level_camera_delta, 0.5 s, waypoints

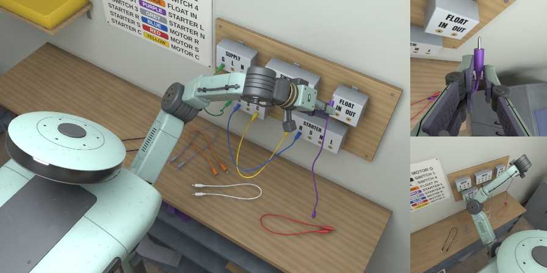R 300 881 815, 77 60 22, 61 -58 -54, 11. Base. Camera 1410, -1 77 64, 100 1 0

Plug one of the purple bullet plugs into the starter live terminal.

R500500500500500500489 B500500500
